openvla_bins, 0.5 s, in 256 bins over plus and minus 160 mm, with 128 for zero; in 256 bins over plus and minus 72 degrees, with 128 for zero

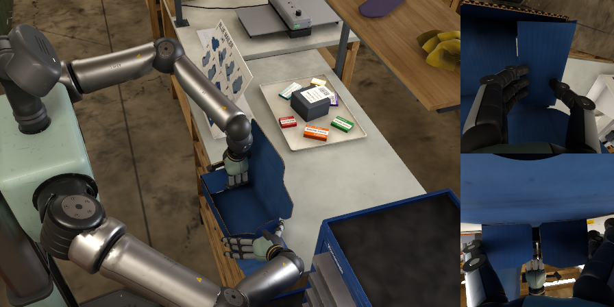R 72 251 1423, -38 -23 90, -90 32 -29, 126, tips 0 -97 131, 23 102 129, 0 89 138, -23 97 134. L 4 75 1518, -10 50 86, -37 -82 43, 33, tips 0 29 145, 23 -22 146, 0 -21 146, -23 -22 146. Base. Camera 1225, -1 -70 -72

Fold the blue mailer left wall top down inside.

128 128 128 128 128 128 255 128 128 128 128 128 128 128 128 128 128 128 128 126 124 130 126 129 127 141 128 124 128 128 114 128 128 113 127 128 115 128 128 128 128
